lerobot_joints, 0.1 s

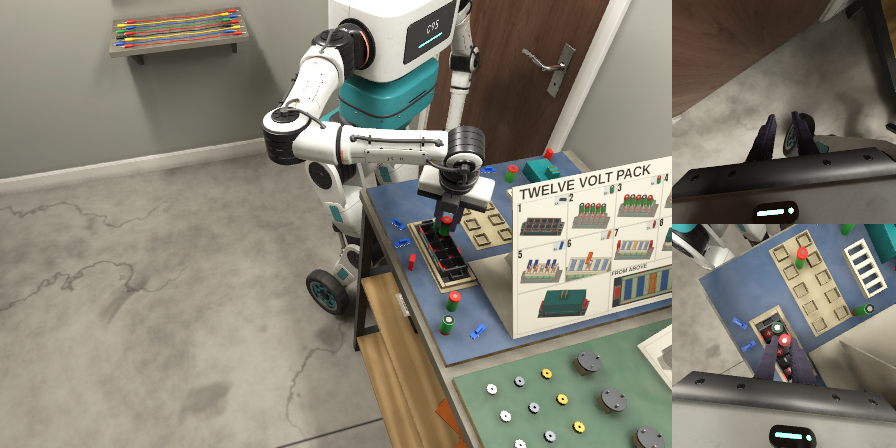R joints 94 66 -88 99 108 -91 -76, 432 -306 957, -9 26 -96, 94 33 0, 21. L joints -1 37 -75 57 -159 23 -87, 110 330 369, 0 0 -100, 57 -82 0, 30. Torso joints 347. Base. Camera 689 -947 1672, -45 50 -74, 74 67 0
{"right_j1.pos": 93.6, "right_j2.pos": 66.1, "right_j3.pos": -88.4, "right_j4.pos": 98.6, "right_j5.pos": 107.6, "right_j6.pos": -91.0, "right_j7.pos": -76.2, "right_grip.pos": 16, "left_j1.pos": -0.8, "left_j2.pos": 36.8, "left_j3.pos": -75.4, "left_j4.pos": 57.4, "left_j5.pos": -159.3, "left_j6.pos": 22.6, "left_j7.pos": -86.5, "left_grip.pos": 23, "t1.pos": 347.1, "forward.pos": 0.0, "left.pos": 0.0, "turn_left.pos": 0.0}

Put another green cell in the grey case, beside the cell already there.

{"right_j1.pos": 93.2, "right_j2.pos": 66.2, "right_j3.pos": -88.5, "right_j4.pos": 98.9, "right_j5.pos": 107.3, "right_j6.pos": -90.6, "right_j7.pos": -76.0, "right_grip.pos": 0, "left_j1.pos": -0.8, "left_j2.pos": 36.8, "left_j3.pos": -75.4, "left_j4.pos": 57.4, "left_j5.pos": -159.3, "left_j6.pos": 22.6, "left_j7.pos": -86.5, "left_grip.pos": 23, "t1.pos": 347.1, "forward.pos": 0.0, "left.pos": 0.0, "turn_left.pos": 0.0}
